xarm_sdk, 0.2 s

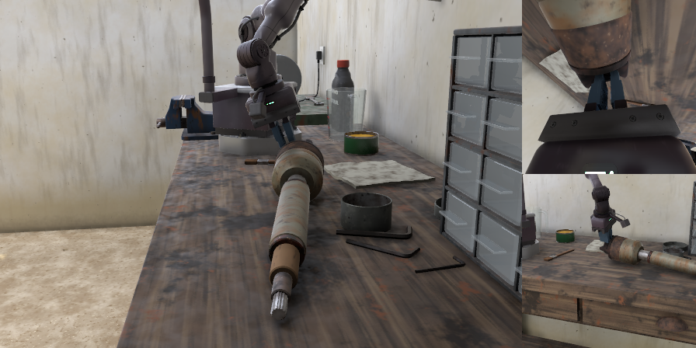R 234 -357 977, 29 20 -94, -89 -32 -34, 9. Camera 626 -1290 1169, -42 87 -25, 90 43 -2
arm.set_servo_cartesian([233.7, -356.7, 977.2, -160.3, 4.8, -68.5])
arm.set_gripper_position(84)

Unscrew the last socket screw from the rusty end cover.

arm.set_servo_cartesian([234.0, -356.6, 978.6, -167.5, 5.0, -69.4])
arm.set_gripper_position(2)
